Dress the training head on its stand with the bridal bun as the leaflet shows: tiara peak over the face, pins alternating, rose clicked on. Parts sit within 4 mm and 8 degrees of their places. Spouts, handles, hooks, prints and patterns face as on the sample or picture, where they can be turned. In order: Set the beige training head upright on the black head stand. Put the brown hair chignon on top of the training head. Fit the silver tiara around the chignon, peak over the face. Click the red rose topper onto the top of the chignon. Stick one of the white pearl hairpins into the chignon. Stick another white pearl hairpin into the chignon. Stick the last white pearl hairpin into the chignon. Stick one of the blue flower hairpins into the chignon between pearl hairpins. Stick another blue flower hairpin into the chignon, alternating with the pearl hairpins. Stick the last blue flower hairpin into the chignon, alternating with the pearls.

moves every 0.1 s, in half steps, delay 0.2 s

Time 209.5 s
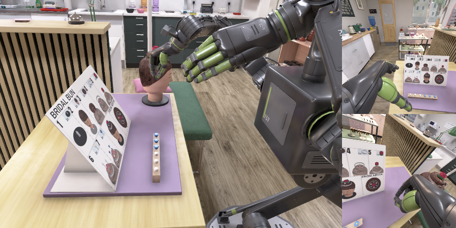C528 R487576465484598484424498565000t516540621i517552622m506543572r490540564l479539558e550537523 L521536373467580550590511542096t515512623i521394624m504394625r487393622l472396602e562545298

R509546407500482497500
R508546406500482497500
R508546406503482497500
R508546406503484497500e455502423
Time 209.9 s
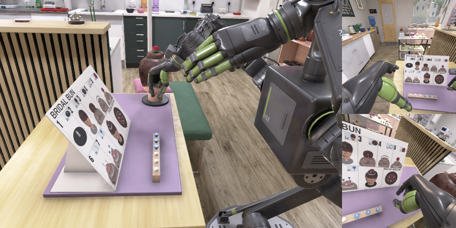C528 R489587445489598484416499554006t515532624i516561625m506543574r490540566l479539560e540535511 L521536373467580550590511542096t515512623i521394624m504394625r487393622l472396602e562545298

R508548406502484499500e460506419
R508546406502484499500e463512419
R509548407502486499500e466518417
R509546407502486499500e470520416
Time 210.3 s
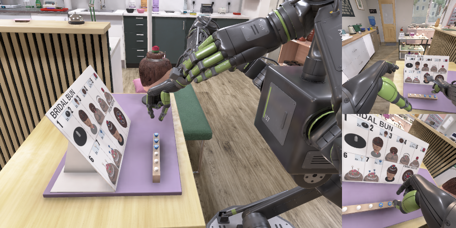C528 R490597424493599485410500543007t515530625i515562626m506543574r490540566l479539560e530536494 L521536373467580550590511542096t515512623i521394624m504394625r487393622l472396602e562545298

R509546410502486499500e476524417
R510540417500488500500e482524421
R509534428500490500500e488524432
R507524448499494498500e492520449
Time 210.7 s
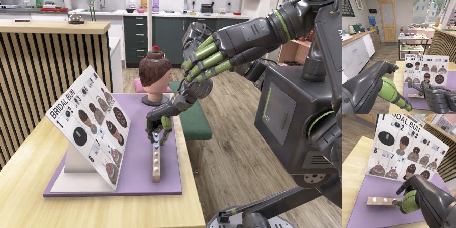C528 R492608403496599487406501533007t515530625i515562626m506543574r490540566l479539560e523540476 L521536373467580550590511542096t515512623i521394624m504394625r487393622l472396602e562545297

R505516468499496498500
R501506486
hold
hold
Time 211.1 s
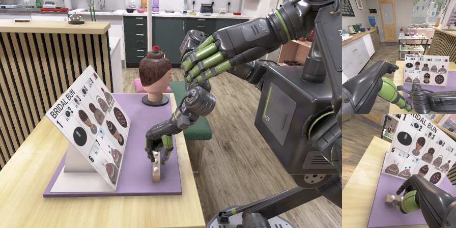C528 R494614391498599487404501528007t515530625i515562626m506543574r490540566l479539560e521544464 L521536373467580550590511542096t515512623i521394624m504394625r487393622l472396602e561545298

hold
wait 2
R502496506
hold
hold
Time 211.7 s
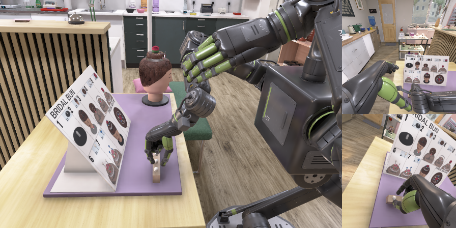C528 R493614390498599486404501527007t515530625i515562626m506543574r490540566l479539560e521545464 L521536373467580550590511542096t515512623i521394624m504394625r487393622l472396602e561545298

hold
R498506501
R496516501
R498520501
R501516502
